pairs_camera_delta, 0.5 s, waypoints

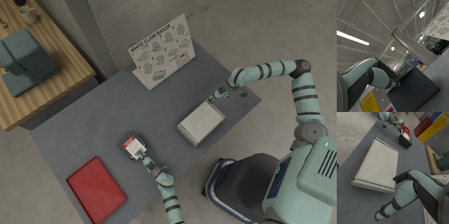R 285 -71 1032, 23 30 93, -94 31 14, 81, tips 13 -11 103, 18 89 104, 4 90 105. L -149 222 993, -62 -37 69, 37 64 67, 1, tips 13 -33 106, 18 -47 107, 4 -47 106. Base. Camera 1887, 0 -36 -93

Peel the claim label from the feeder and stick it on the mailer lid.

R: position x=+0 y=+0 z=+0 thumb thumb_x=+0 thumb_y=+0 thumb_z=+0 index index_x=+0 index_y=+0 index_z=+0 middle middle_x=+0 middle_y=+0 middle_z=-1 | L: position x=+26 y=+17 z=-23 rotation rx=-0.1 ry=+0.1 rz=+0.0 grip=-1 thumb thumb_x=+5 thumb_y=-34 thumb_z=-21 index index_x=-2 index_y=+25 index_z=-16 middle middle_x=+1 middle_y=+13 middle_z=-9 | base forward=+0 left=+0 turn_left=+0.0
